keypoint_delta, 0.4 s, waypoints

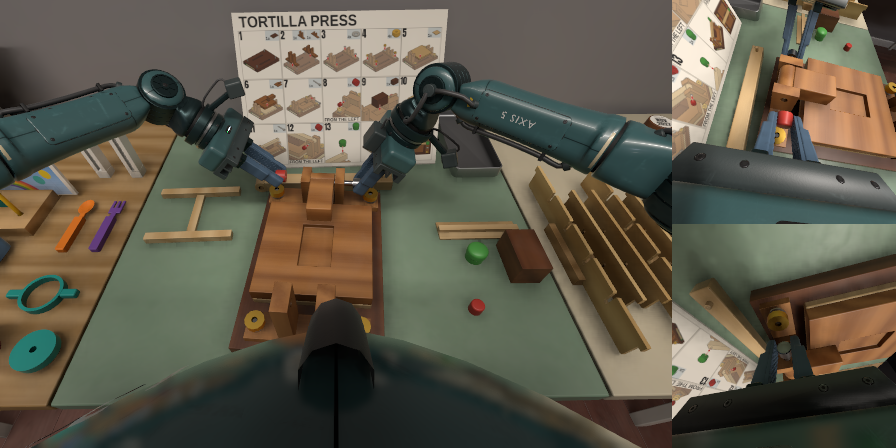R 46 415 432, -47 88 3, -6 0 -100, 19. L -106 400 439, 74 67 -5, -7 0 -100, 21. Base. Head 0 51. Camera 502, 0 78 63, 100 0 0

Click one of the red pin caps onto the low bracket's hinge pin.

R490500501498500479500500517 L500500500501499520499499479 B500500500
